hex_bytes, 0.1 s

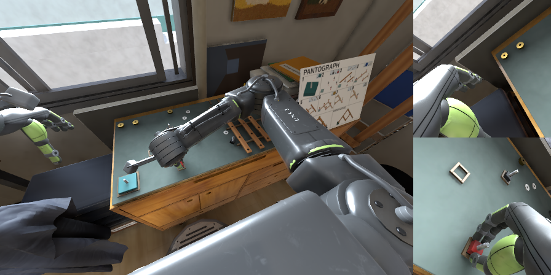R -102 465 251, 18 98 -7, -36 13 92, 15, tips 15 31 124, 24 61 125, 6 61 125, -10 43 56, -22 41 51. L -385 293 222, 0 100 0, 36 0 -93, 96, tips 15 12 123, 21 -106 124, 4 -106 125, -13 -107 122, -28 -104 102. Base. Head -21 51. Camera 499, 0 78 63, 100 0 0

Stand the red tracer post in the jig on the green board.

8038038047CC8357FFFE9800800800800800800800800800800800800800800800800800800800800800000800800800800800800800800800800800800800800800800800800800800
